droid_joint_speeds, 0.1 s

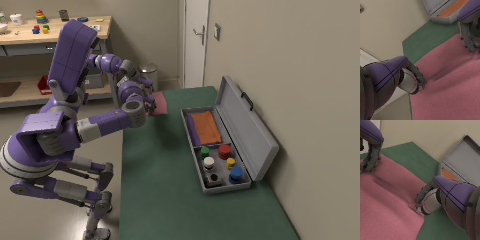R joints 126 -14 -93 90 -126 96 -77, 453 210 816, 0 0 -100, 100 0 0, 5, tips 15 36 124, 24 55 125, 6 57 125, -10 40 65. L joints 126 98 -94 125 68 -54 35, 455 382 815, 0 0 -100, -100 0 0, 0, tips 16 -40 123, 23 -53 125, 6 -54 124, -10 -43 56. Torso joints 262. Base. Camera 456 -856 1613, 13 76 -64, 99 -17 0

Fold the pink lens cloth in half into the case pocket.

[0.03, 0.01, 0.03, -0.01, 0.03, 0.01, -0.03, 0.94, 0.000, 0.000, 0.000, 0.000, 0.000, 0.000, 0.000, 0.000, 0.000, 0.000, 0.000, 0.000, 0.00, 0.00, 0.00, 0.00, 0.00, 0.00, 0.00, 1.00, 0.000, 0.000, 0.000, 0.000, 0.000, 0.000, 0.000, 0.000, 0.000, 0.000, 0.000, 0.000, 0.000, 0.000, 0.000, 0.00]
